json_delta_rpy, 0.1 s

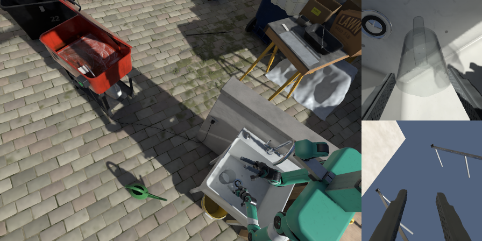R 333 147 784, 73 56 40, -69 55 48, 44. L 187 36 179, 46 -27 -85, 50 87 0, 80. Base. Camera 453 650 1730, 25 -37 -90, -64 -76 13

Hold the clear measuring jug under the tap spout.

{}
